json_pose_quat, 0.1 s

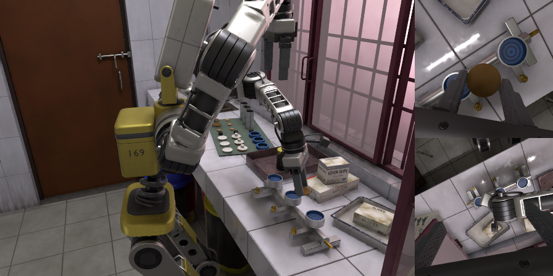R 303 -158 1324, 0 0 -100, 0 100 0, 110. L 404 -145 965, 20 -13 -97, -55 -84 0, 45. Base. Camera 40 -963 1506, 10 91 -40, 99 -12 -4
{"right": {"position": [0.303, -0.158, 1.324], "rotation": [0.000, 0.000, 1.000, 0.000], "gripper": 0.110}, "left": {"position": [0.404, -0.145, 0.965], "rotation": [0.036, 0.952, -0.283, 0.114], "gripper": 0.045}, "base": [0.000, 0.000, 0.000]}

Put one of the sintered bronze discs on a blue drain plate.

{"right": {"position": [0.303, -0.157, 1.324]}, "left": {"position": [0.412, -0.180, 0.960], "rotation": [0.041, 0.938, -0.325, 0.117], "gripper": 0.040}}
